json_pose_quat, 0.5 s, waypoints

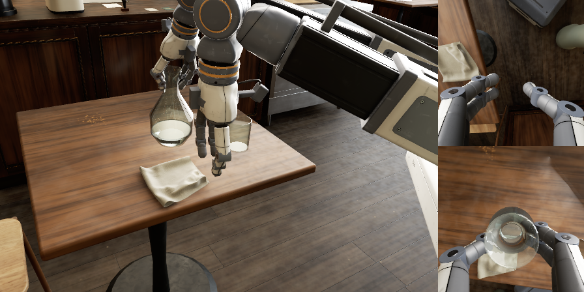R 749 -128 955, 33 -24 -91, -58 -82 1, 29, tips 0 -24 145, 12 21 146, -12 24 147. L 559 151 943, 5 -7 -100, -53 84 -8, 34, tips 0 26 145, 12 -25 147, -12 -25 147. Camera 420 653 1269, 22 -84 -50, -96 -27 4
{"right": {"position": [0.749, -0.128, 0.955], "rotation": [0.065, 0.933, -0.295, 0.197], "gripper": 0.029, "thumb": [0.000, -0.024, 0.145], "index": [0.012, 0.021, 0.146], "middle": [-0.012, 0.024, 0.147]}, "left": {"position": [0.559, 0.151, 0.943], "rotation": [0.012, -0.277, 0.960, -0.040], "gripper": 0.034, "thumb": [0.000, 0.026, 0.145], "index": [0.012, -0.025, 0.147], "middle": [-0.012, -0.025, 0.147]}}

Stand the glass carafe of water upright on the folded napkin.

{"right": {"position": [0.720, -0.047, 0.947], "rotation": [0.065, 0.933, -0.294, 0.196], "gripper": 0.015, "thumb": [0.000, -0.002, 0.136], "index": [0.012, 0.005, 0.141], "middle": [-0.012, 0.004, 0.140]}, "left": {"gripper": 0.035, "thumb": [0.000, 0.027, 0.145], "middle": [-0.012, -0.026, 0.147]}}
